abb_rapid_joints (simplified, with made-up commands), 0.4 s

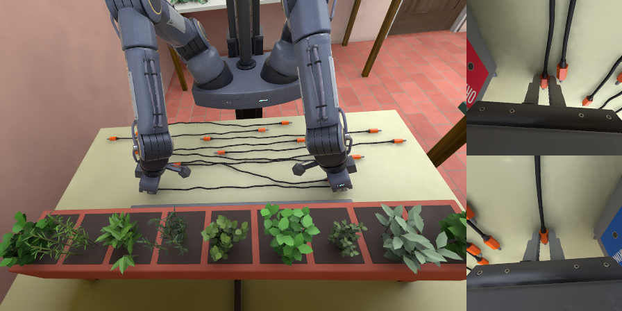R joints -9 54 -20 85 -40 48 116, 541 -321 17, 0 -42 -91, 100 0 0, 14. L joints -26 64 -40 82 -14 46 103, 554 261 17, 1 42 -91, -100 3 1, 14. Torso joints 504. Base. Camera 868 2 583, -61 -9 -78, -1 99 -10
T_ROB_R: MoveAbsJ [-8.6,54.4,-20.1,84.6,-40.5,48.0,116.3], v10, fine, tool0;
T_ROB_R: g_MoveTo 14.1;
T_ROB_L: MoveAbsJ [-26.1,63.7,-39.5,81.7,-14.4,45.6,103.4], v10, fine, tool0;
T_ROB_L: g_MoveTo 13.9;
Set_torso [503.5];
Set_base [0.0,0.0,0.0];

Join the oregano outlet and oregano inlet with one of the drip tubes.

T_ROB_R: MoveAbsJ [-9.7,52.1,-19.9,86.0,-41.1,48.4,114.4], v30, fine, tool0;
T_ROB_R: g_MoveTo 0.2;
T_ROB_L: MoveAbsJ [-27.5,61.0,-39.8,84.1,-15.5,44.5,101.6], v30, fine, tool0;
T_ROB_L: g_MoveTo 0.2;
